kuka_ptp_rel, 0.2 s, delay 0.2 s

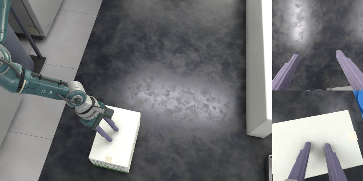R joints 22 76 -64 90 43 -31 -121, 325 -436 138, 43 -14 -89, -32 -95 0, 30. L joints 50 58 -49 88 73 -86 -154, 384 307 263, 12 -10 -99, 7 -99 11, 80. Torso joints 738. Camera 455 -677 972, -9 45 -89, 98 19 0

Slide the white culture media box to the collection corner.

R: PTP_REL {A1 -1.98, A2 2.17, A3 -0.43, A4 2.25, A5 -2.29, A6 0.89, A7 3.43}
R: GRIP(30.4)
L: PTP_REL {A1 0.07, A2 -0.07, A3 0.00, A4 -0.09, A5 -0.03, A6 -0.02, A7 -0.04}
